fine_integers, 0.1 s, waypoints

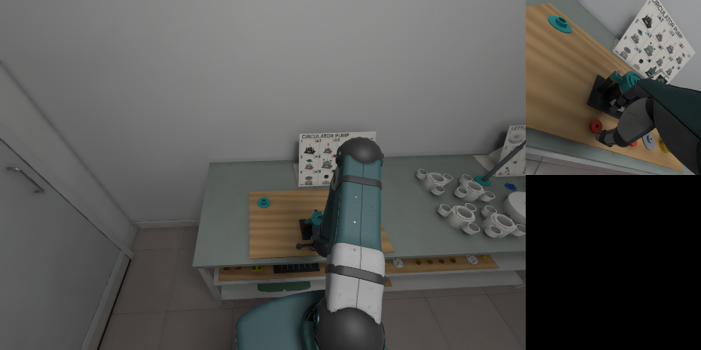R 417 -142 830, 0 0 -100, 91 -41 0, 25, tips 16 19 125, 15 74 125, 6 44 75. Camera 18 158 1739, 67 -12 -73, -18 -98 0
41692,-14233,83004,26324,17113,8,2544,1570,1850,12467,1543,7424,12537,621,4364,7467

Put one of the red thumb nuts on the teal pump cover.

41597,-14220,82297,26325,17088,-17,2562,1558,1815,12467,1453,7466,12579,616,4372,7404
